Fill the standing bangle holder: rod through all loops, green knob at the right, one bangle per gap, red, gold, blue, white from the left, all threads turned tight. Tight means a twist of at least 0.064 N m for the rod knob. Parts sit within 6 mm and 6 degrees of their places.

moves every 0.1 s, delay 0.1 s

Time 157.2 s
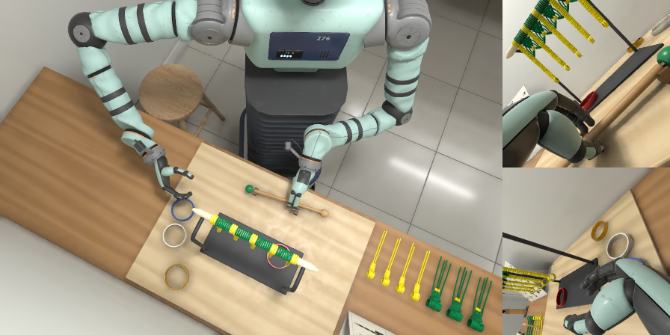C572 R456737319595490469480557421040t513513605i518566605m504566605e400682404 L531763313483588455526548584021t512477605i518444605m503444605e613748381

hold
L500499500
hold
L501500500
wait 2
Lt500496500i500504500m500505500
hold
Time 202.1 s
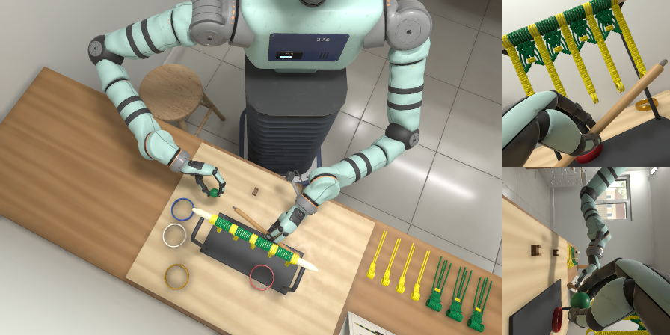C572 R474740315529569433594466506020t513522605i517555605m503554604e403700402 L513745287439574471527553580007t513469604i518450606m504449605e610734355

R506504502515515496500 L535493483497497492500
R503501502512512498500t500510497 L528494487497498494500
R501501501510511499500t501510497 L524495489497498495500
R500502501511511499500 L524495489498498495500
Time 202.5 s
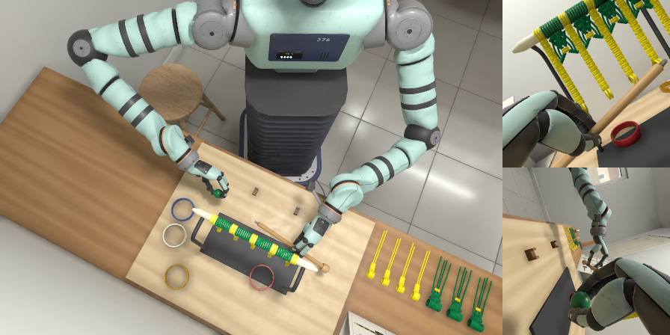C572 R477743316517582446588463471020t512523604i518555605m503555604e403678388 L531743277451579463530555578007t513469604i518450606m504449605e621728353

R502505501515513500500 L531493485497497493500e518482495
R504507501519516501500 L540492480496496491500e521478495
R505508500521517502500e516480468 L544492477495496491500e521478496
R506509500522517503500 L543493477495496491500
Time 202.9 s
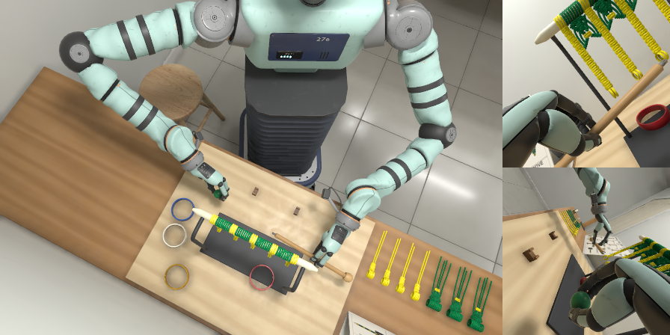C572 R477746316508592462579471446020t512523604i518555605m503555604e407667377 L545740270462582458532555577007t513469604i518450606m504449605e628721351

R506509500523516505500 L534492476496497492500
R505509500523514506500 L523493476497497494500
R504511500520512506500 L510494478498498496500
R504514500517510505500e528491469 L501495480
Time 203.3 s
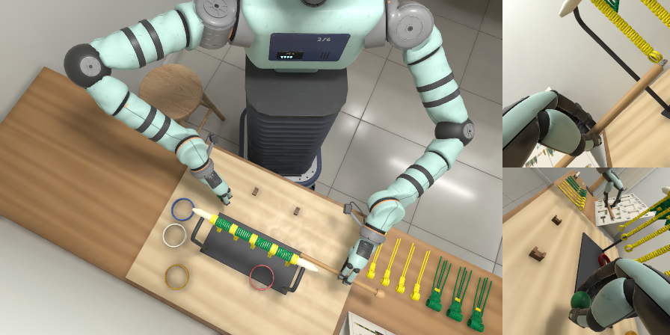C572 R478751317498599490566494425020t512523604i518555605m503555604e417658362 L559738260472583452535556575007t513469604i518450606m504449605e633713349

R503515500512507504500e518503478 L496495486
R502515501506504503500e509510486 L495496492500499499500
R501512502503501501500e503511493 L497496497
R501509502501500500500e501511496
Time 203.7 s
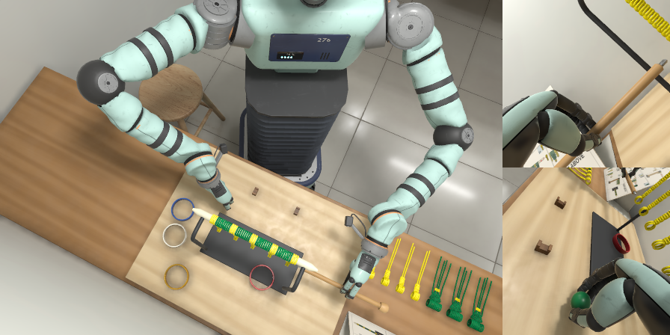C572 R479758317491599513555516418020t512523604i518555605m503555604e425657353 L560737251476583450536555575007t513469604i518450606m504449605e630710345

Rt503509498m500497499e502505497
R501500501
L500500501
hold
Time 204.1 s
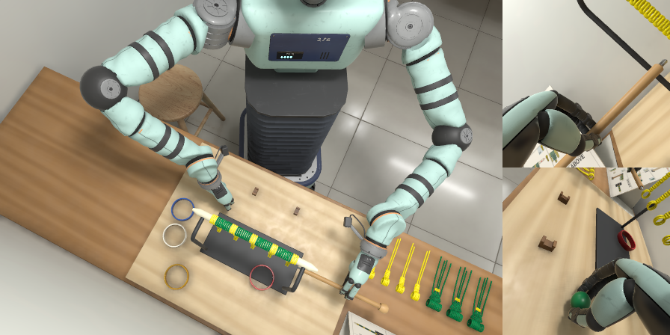C572 R479761317491599514555517418020t513523604i518555605m503554604e425660352 L560737251476583450536555575007t513469604i518450606m504449605e629710344

hold
hold
hold
L499498502
Rt500510498m500498500
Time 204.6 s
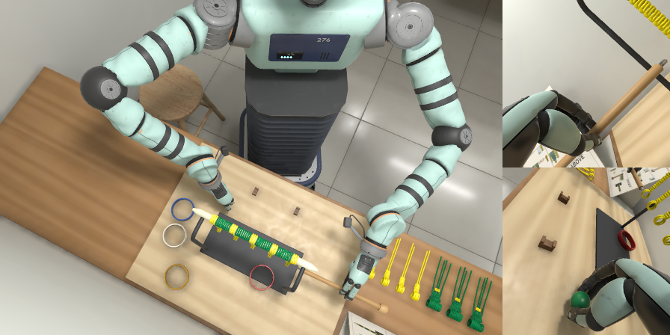C572 R479761317491599514555517418020t513522604i518555605m503554604e425660352 L559737251476583450535555575007t513469604i518450606m504449605e629710344

L500498501
hold
hold
R500500501
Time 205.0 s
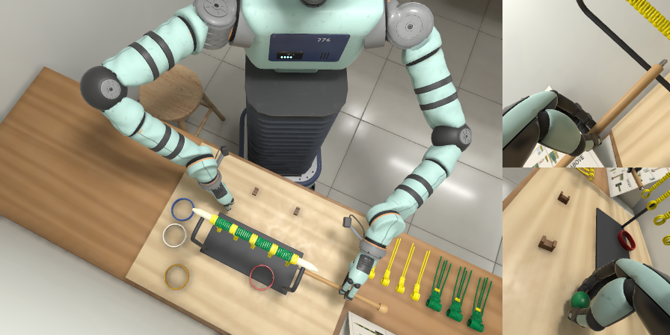C572 R479761317491599514555517418020t512523604i518555605m503554605e425660352 L559737251476583450535555575007t513469604i518450606m504449605e629710344

R500502501
R500504501
R500505501
R500504501
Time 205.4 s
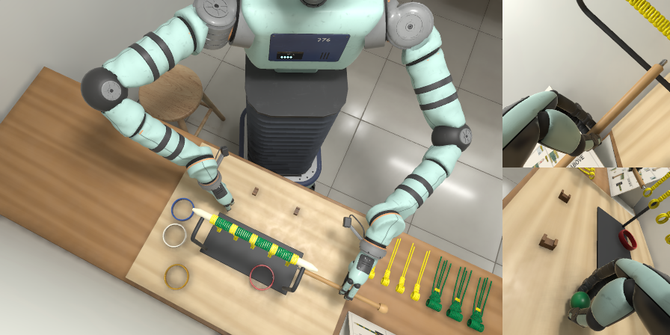C572 R479763317491599514555517418020t512523604i518555605m503554605e425661352 L559737251476583450535555575007t513469604i518450606m504449605e629710344

R500503501
hold
R501500501
hold
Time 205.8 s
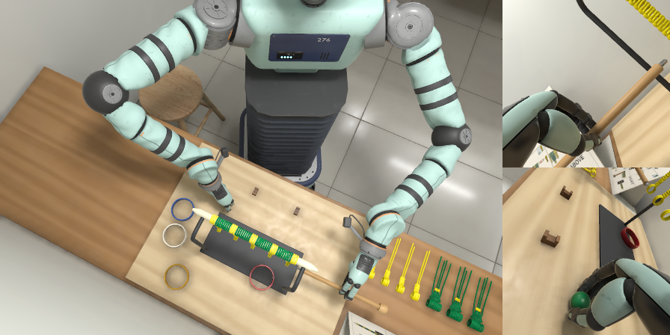C572 R479764317491599514555517418020t512523604i518555605m503554605e425663351 L559737251476583450536555575007t513469604i518450606m504449605e629710344

hold
hold
Rt501505499i500497499m500499499
Rt500499500i500499500m500499500
Ri500501500m500501500
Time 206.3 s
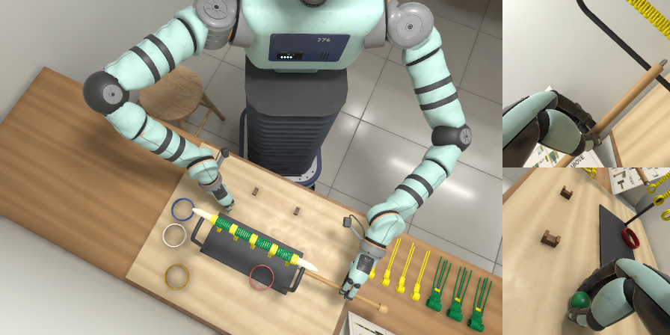C572 R479765317491599514555517418020t512522604i518555605m503554605e425663351 L559737251476583450535555575007t513469604i518450606m504449605e629710344

Rt500499500i500502500m500502500
Rt500498500i500503500m500503500
Rt500497500i500503500m500503500
R500499501t500492500i500509500m500509500
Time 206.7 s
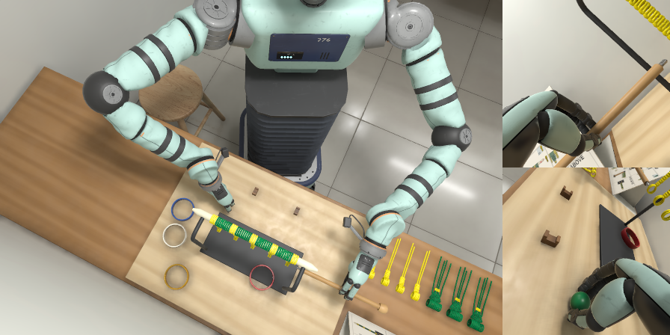C572 R479765317491599514555517418024t512520605i518557605m503556605e425663351 L559737251476583450535555575007t513469604i518450606m504449605e629710344

Rt500488500i500517500m500513501
Rt500484500i500524499m500517500
Rt500482500i499530497m500520500
Rt501482499i499531495m501525499
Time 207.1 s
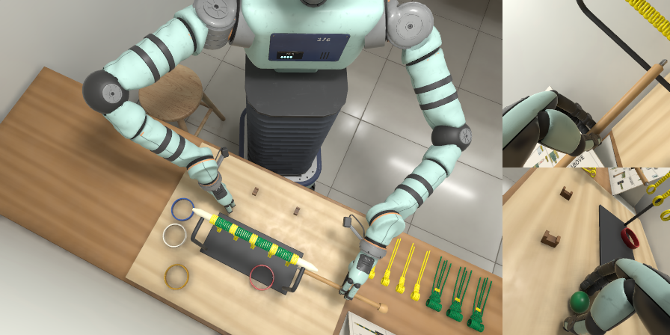C572 R479764317491599514555517418046t512509605i518568605m503568605e424663352 L559737251476583450535555575007t513469604i518450606m504449605e629710344

Rt501486498i499528492m501525497
Ri500511495m501523497
Rt500497499i501496502m500523496
Ri501491505m500520497
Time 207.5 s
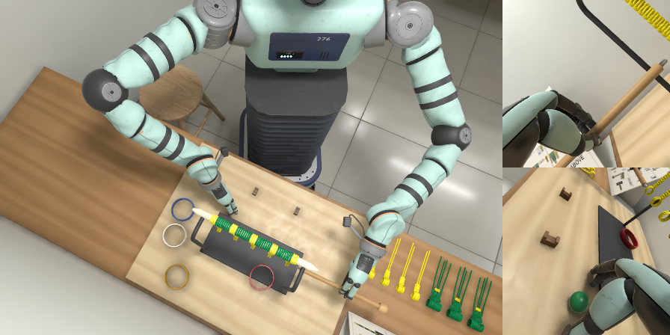C572 R479764317491599514555516418081t513491603i517599599m504585604e424663352 L559737251476583450536555575007t513469604i518450606m504449605e629710344

Ri501492504m500517497
Ri500495502m500513498
Rm500510498
Rm499507499
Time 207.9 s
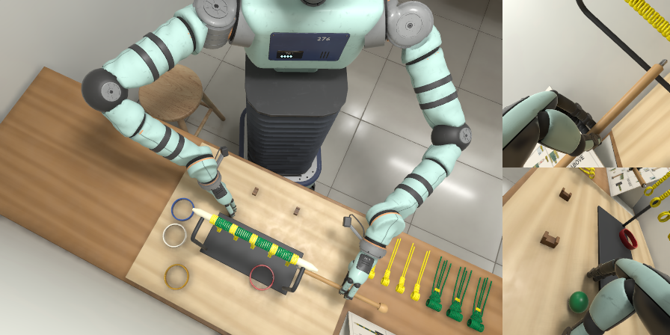C572 R479764317491599513555516418081t513489603i518590604m504596603e424663352 L559737251476583450536555575007t513469604i518450606m504449605e629710344

Rm499506499
Rm499504499
Rm499503499
Rm499502500
Rm499501500
Rm499501501
Rm499500501
Rm499499501
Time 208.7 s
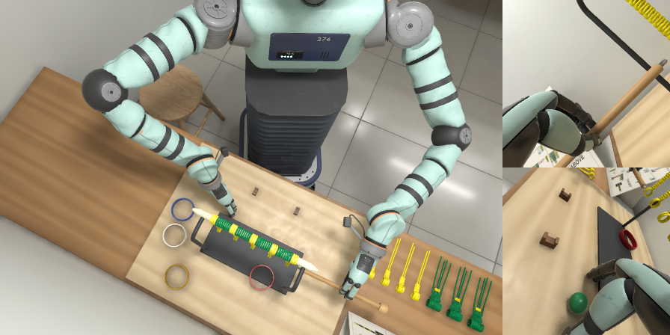C572 R480764317492599513555515418081t513490603i518589604m503595604e424664352 L559737251476583450535555575007t513469604i518450606m504449605e629710344

Rm499498501
Rm499497501
Rm500496502
Rm500495502
hold
Rm499494502
Rm499493502
hold
Rm499492502
Rm500491502
hold
Rm500490502
Rm500490502
Rm499489502
Rm499488502
hold
Rm500487502
hold
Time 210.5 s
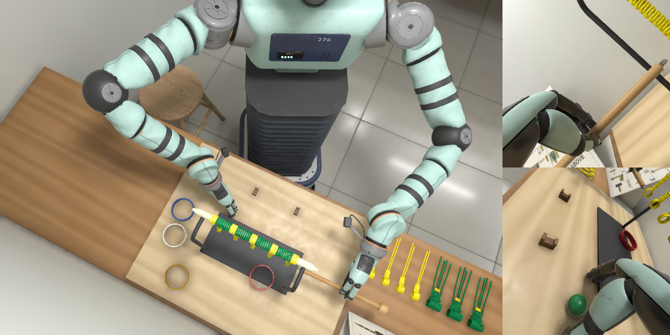C572 R480764316492599513556515418081t513490603i518589604m503591605e424664352 L559737251476583450535555575007t513469604i518450606m504449605e629710344

Rm500487502
Rm500487502
hold
Rm500487502
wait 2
Rm500488502
R498502504
R498501504
R499497503m500490502
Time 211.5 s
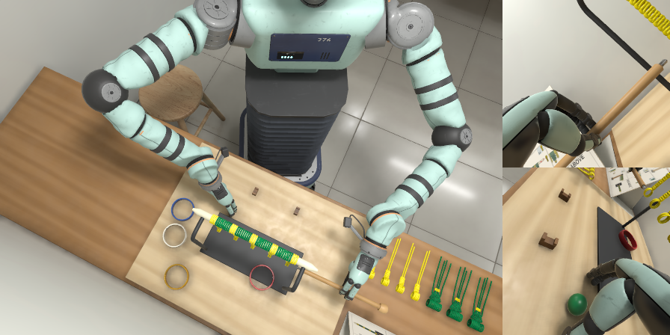C572 R480764316492599513555515418081t513490603i518589604m503587606e424663352 L559737251476583450535555575007t513469604i518450606m504449605e629710344

R499491502
R499482501501501500500m500503500
R499473502500502498500m500509498
R498469503500502493500m500510498e488483519
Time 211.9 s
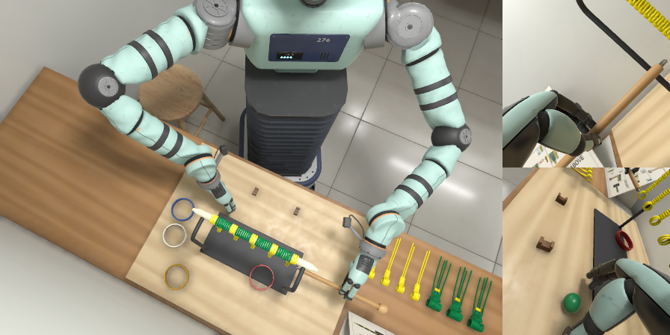C572 R479758317492599514554516418081t513490603i518589604m503581607e424659353 L559737251476583450536555575007t513469604i518450606m504449605e629710344

R495468504499504488500e481489528
R491470505499506483500e477494535
R488474506498508479500
R487476506496510476500m500501500
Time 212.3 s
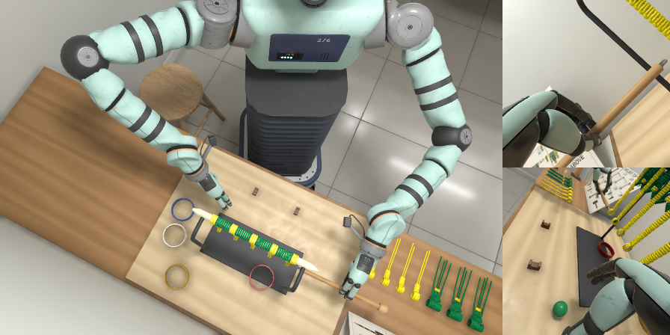C572 R477745318513598512550504414081t513490603i518589604m503589605e416654366 L559737251476583450536555575007t513469604i518450606m504449605e629710344

R488477507494511475500
R491482506494509478500
R495489504495507484500
R498492501495505488500
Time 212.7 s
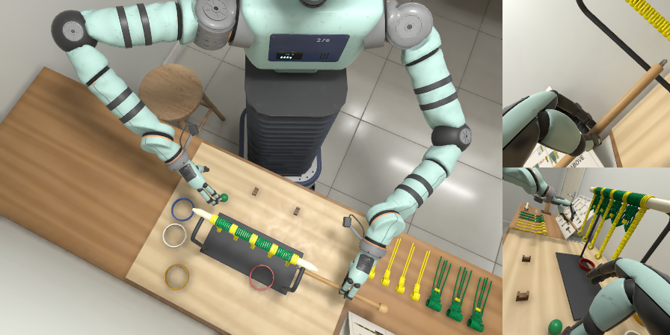C572 R473737320543590502537484408081t513490603i518589604m503590605e406658384 L559737251476583450536555575007t513469604i518450606m504449605e629710344

R498493501495505489500e492520518
R500494500494506488500e492522515
R505497496491508483500e494529509
R511502490488511480500e496540501
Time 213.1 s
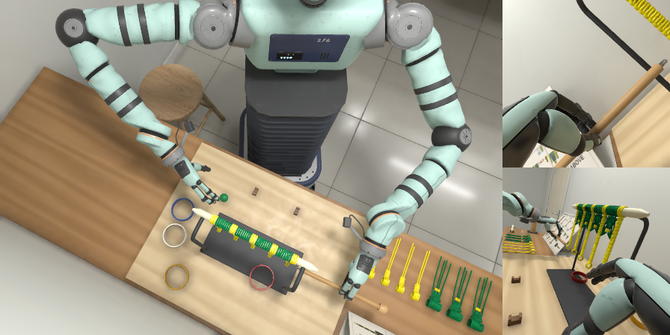C572 R473734319561579489523469408081t513490603i518589604m503590605e403666393 L559737251476583450536555575007t513469604i518450606m504449605e629710344

R515508485487514480500
R519514482488516481500
R522515481490518482500
R524516482493520484500
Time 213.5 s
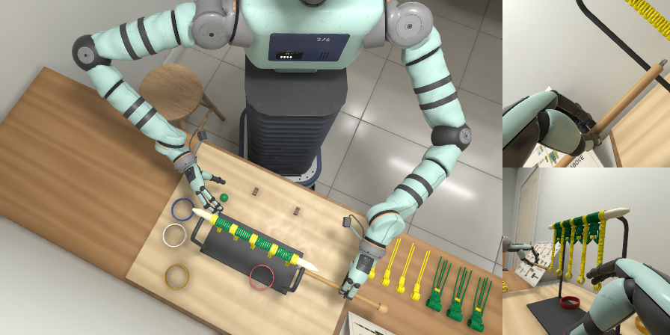C572 R480737311575554462492450414081t513490603i518590604m503590605e402686391 L559737251476583450536555575007t513469604i518450606m504449605e629710344

R524515484496523485500
R524514485498524487500
R523513485501524488500
R523512485503525489500
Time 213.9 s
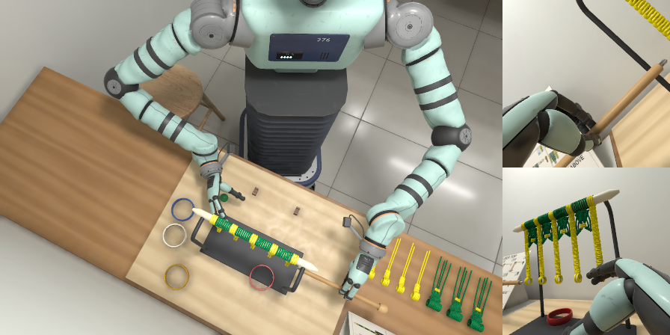C572 R489743302567535435453452426081t513490603i518589604m504589605e412713387 L559737251476583450536555575007t513469604i518450606m504449605e629710344

R522511485506525491500
R522510485509524492500
R522508486511524493500
R521507486512523493500
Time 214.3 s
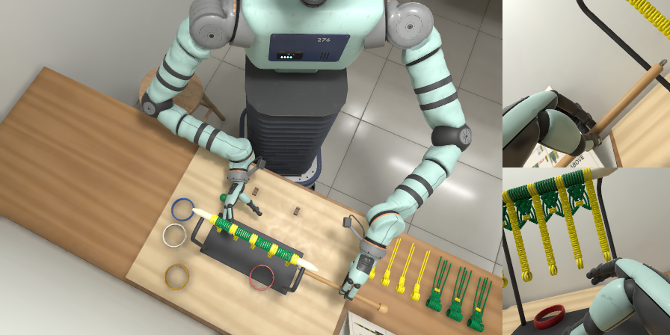C572 R497749294544536418423468445081t513490603i518589604m503590605e431734382 L559737251476583450535555575007t513469604i518450606m504449605e629710344

R521507486514522494500e558520480
R520506486515522495500e559512478
R518505486516521496500e557505477
R516505484515518496500e547494471
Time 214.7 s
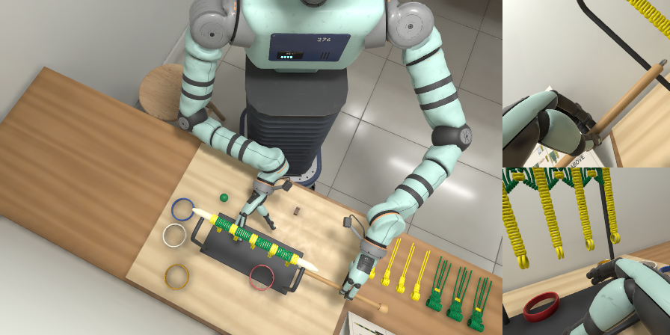C572 R505753288519551416406485469081t513490603i518589604m503590605e456744375 L559737251476583450535555575007t513469604i518450606m504449605e629710344

R512504480513515496500e534485465
R507503476510511497500e524480466
R502502472506506499500e517482473
R497501470502503500500e514484480
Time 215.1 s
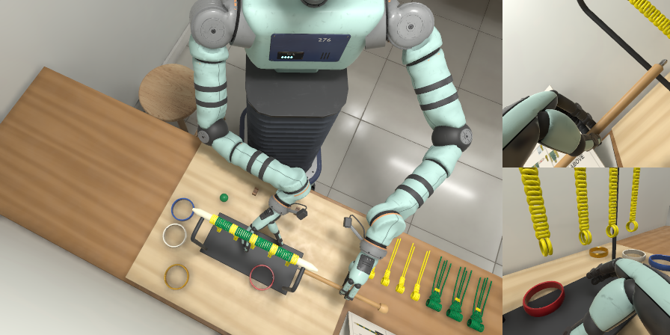C572 R509757278505565424401493487081t513490603i518589604m503590605e472739362 L559737251476583450535555575007t513469604i518450606m504449605e629710344

R496501472501501499500e511487485
R496500476e509489488
R497500483
R498499490
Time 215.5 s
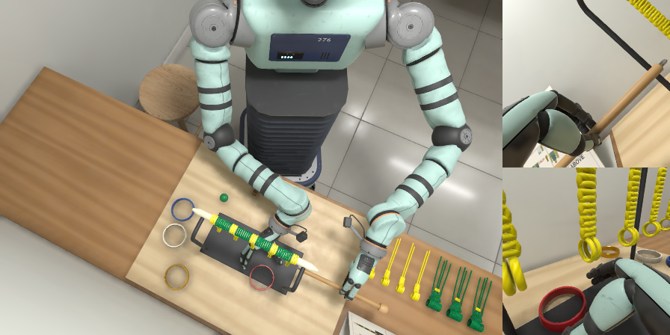C572 R508758266504566425401494489081t513490603i518589604m503590605e477733355 L559737251476583450535555575007t513469604i518450606m504449605e629710344

R499498496499499500500
hold
hold
hold
hold
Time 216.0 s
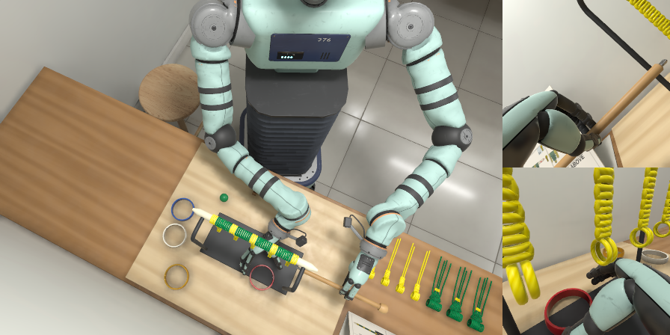C572 R507758264505566425401494488081t513490603i518589604m503590605e478732354 L559737251476583450535555575007t513469604i518450606m504449605e629710344

R499498501
R498498501
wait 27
R499499499
R499500496
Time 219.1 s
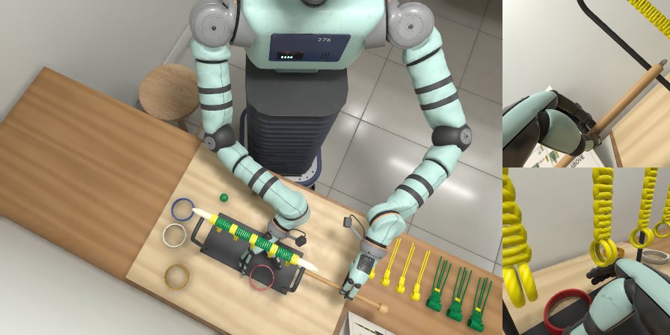C572 R507758264505566425401494488081t513490603i518589604m503590605e478732354 L559737251476583450535555575007t513469604i518450606m504449605e629710344

R500501493
R500503492500500501500
R500505493
R499506494
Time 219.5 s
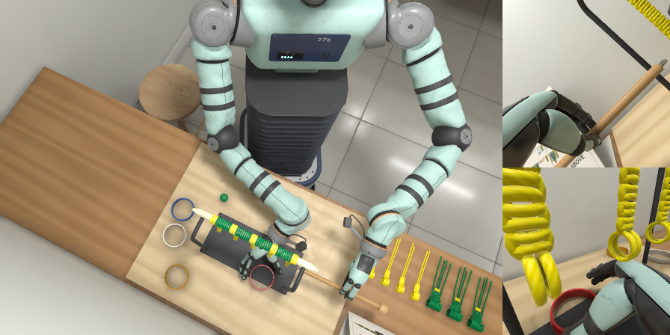C572 R507760260504566425401493488081t513490603i518589604m503590605e480731352 L559737251476583450535555575007t513469604i518450606m504449605e629710344

R499506497
R500505499
R499503501
R499501501
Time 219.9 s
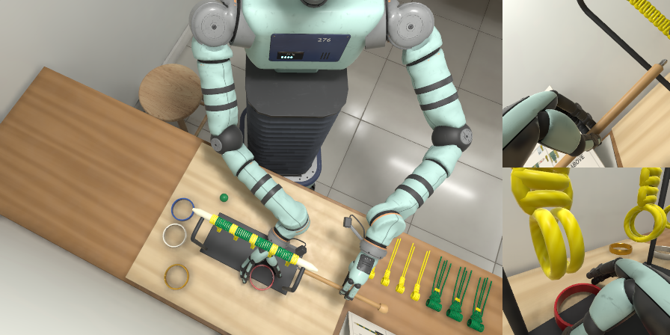C572 R507763258504566425401493488081t513490603i518589604m503590605e483730352 L559737251476583450535555575007t513469604i518450606m504449605e629710344

hold
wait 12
Rt500508501i500492501m500497500
Rt500510501i500490501m500491500
Ri500492501m500488500
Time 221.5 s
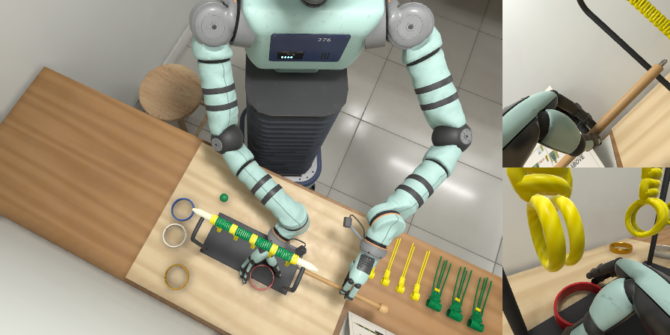C572 R507764258504566425401493488081t513490603i518589604m503590605e483730352 L559737251476583450535555575007t513469604i518450606m504449605e629710344

R499499502t499507500i500493500m500490500
Rt499505500m500495500
Ri500498501m500501500
Rt499508501i500496501m500499500
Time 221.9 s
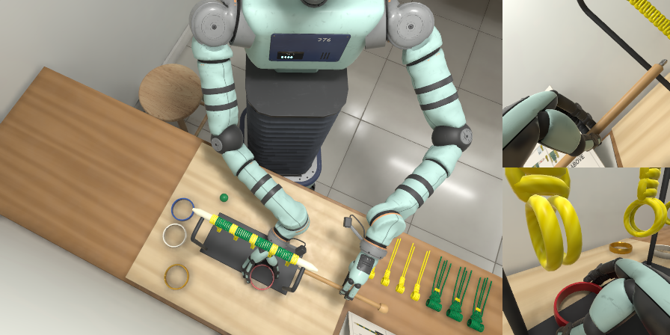C572 R507764259504566425401493488067t514499604i518578605m503579605e483730352 L559737251476583450535555575007t513469604i518450606m504449605e629710344

Rt499512501i500493501m500496500
R499498501t499513501
R499496501i500492501m500495500
R499493503
